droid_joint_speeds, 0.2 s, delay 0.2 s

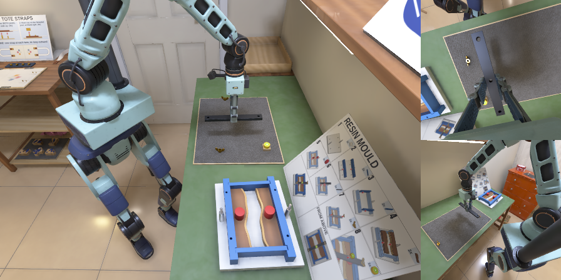R joints -26 36 30 107 -26 43 30, 341 361 138, 1 1 -100, -65 76 0, 25. Torso joints 404. Base. Camera 765 -234 709, -49 52 -70, 76 65 -4

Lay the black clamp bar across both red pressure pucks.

[0.59, 0.10, 0.13, -0.10, -0.11, 0.07, -0.49, 0.89, 0.003, 0.000, 0.000, 0.00]
